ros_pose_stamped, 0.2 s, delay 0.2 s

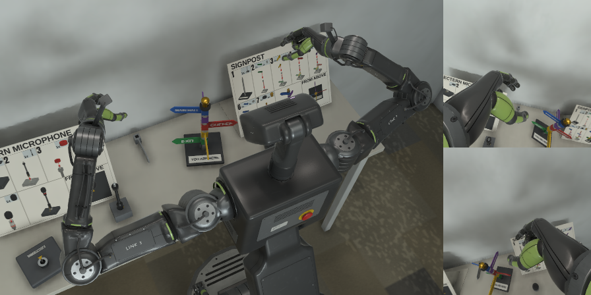R 381 -221 499, 33 70 -64, 90 -43 0, 26, tips 15 18 124, 15 76 126, 6 43 74, -10 40 66, -21 39 60. L 382 323 495, 33 -70 -64, -91 -42 0, 60, tips 15 -9 124, 23 -85 125, 6 -85 126, -10 -40 66, -21 -39 60. Base. Camera -491 480 1590, 48 -28 -83, -44 -90 5
right_pose: {position: {x: 0.3807, y: -0.2207, z: 0.4988}, orientation: {x: -0.764, y: -0.485, z: -0.359, w: 0.228}}
right_gripper: {position: 0.0262}
right_thumb: {thumb_x: 0.0151, thumb_y: 0.0180, thumb_z: 0.1243}
right_index: {index_x: 0.0150, index_y: 0.0755, index_z: 0.1257}
right_middle: {middle_x: 0.0059, middle_y: 0.0431, middle_z: 0.0741}
right_ring: {ring_x: -0.0097, ring_y: 0.0400, ring_z: 0.0658}
right_little: {little_x: -0.0214, little_y: 0.0393, little_z: 0.0596}
left_pose: {position: {x: 0.3821, y: 0.3227, z: 0.4949}, orientation: {x: 0.763, y: -0.487, z: 0.359, w: 0.229}}
left_gripper: {position: 0.0602}
left_thumb: {thumb_x: 0.0151, thumb_y: -0.0094, thumb_z: 0.1244}
left_index: {index_x: 0.0233, index_y: -0.0847, index_z: 0.1253}
left_middle: {middle_x: 0.0062, middle_y: -0.0846, middle_z: 0.1256}
left_ring: {ring_x: -0.0099, ring_y: -0.0401, ring_z: 0.0657}
left_little: {little_x: -0.0214, little_y: -0.0393, little_z: 0.0596}
base: {forward: 0.0000, left: 0.0000, turn_left: 0.000}

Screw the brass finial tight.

right_pose: {position: {x: 0.3809, y: -0.2207, z: 0.4988}, orientation: {x: -0.764, y: -0.485, z: -0.359, w: 0.228}}
right_gripper: {position: 0.0261}
right_thumb: {thumb_x: 0.0152, thumb_y: 0.0177, thumb_z: 0.1243}
right_index: {index_x: 0.0149, index_y: 0.0759, index_z: 0.1257}
right_middle: {middle_x: 0.0058, middle_y: 0.0433, middle_z: 0.0741}
right_ring: {ring_x: -0.0097, ring_y: 0.0399, ring_z: 0.0658}
right_little: {little_x: -0.0212, little_y: 0.0394, little_z: 0.0597}
left_pose: {position: {x: 0.3836, y: 0.3207, z: 0.4940}, orientation: {x: 0.763, y: -0.488, z: 0.357, w: 0.229}}
left_thumb: {thumb_x: 0.0152, thumb_y: -0.0086, thumb_z: 0.1243}
left_index: {index_x: 0.0233, index_y: -0.0847, index_z: 0.1252}
left_middle: {middle_x: 0.0062, middle_y: -0.0847, middle_z: 0.1255}
left_ring: {ring_x: -0.0095, ring_y: -0.0401, ring_z: 0.0650}
left_little: {little_x: -0.0213, little_y: -0.0397, little_z: 0.0593}
